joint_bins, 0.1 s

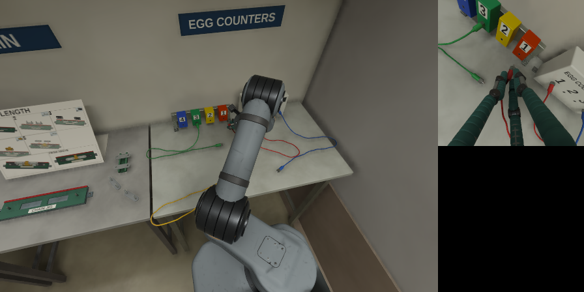R joints -41 77 53 101 89 38 -41, 689 -72 98, 68 17 -72, 74 -16 66, 17. Torso joints 828. Base. Camera 14 151 807, 61 -14 -78, -23 -97 0

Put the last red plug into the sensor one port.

122 126 132 122 148 116 135 0 128 128 128 128
